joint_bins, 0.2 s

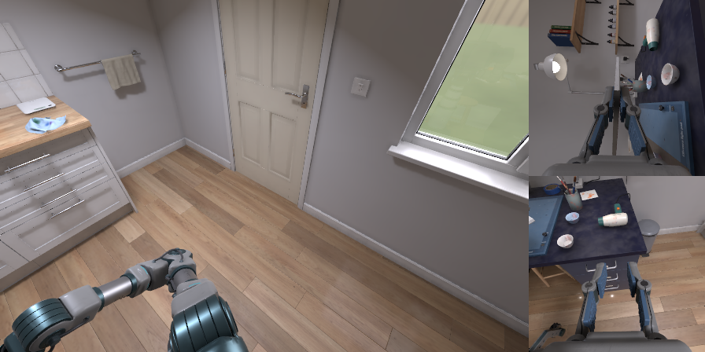R joints 8 53 20 135 -123 71 14, 490 -353 972, 83 24 -50, 27 -96 -1, 30. L joints 51 27 -78 131 146 75 -17, 482 -23 937, 94 -34 0, 0 0 -100, 7. Torso joints 264. Base. Head -120 41. Camera 17 -79 1575, -38 -65 -66, -87 50 1

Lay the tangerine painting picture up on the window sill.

128 128 127 128 128 128 128 80 128 128 128 128 128 128 128 1 128 96 124 103 128 128
